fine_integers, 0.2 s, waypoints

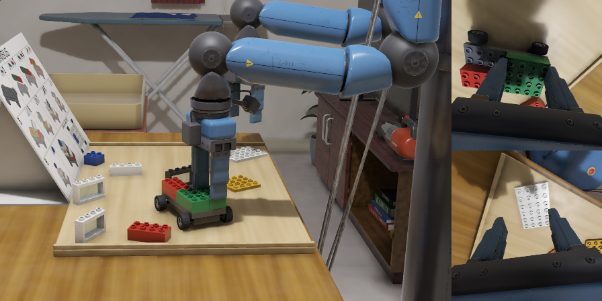R 272 -220 104, 0 0 -100, -60 80 0, 62. L 373 197 76, 0 0 -100, -40 92 0, 56. Base. Camera 450 1411 482, -8 -96 -27, -100 8 2
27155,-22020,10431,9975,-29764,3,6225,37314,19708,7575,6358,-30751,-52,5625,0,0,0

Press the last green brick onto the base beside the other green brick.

27321,-21943,10414,9967,-29743,8,6225,37114,19699,6156,6452,-30535,-108,4500,-4,-4,1
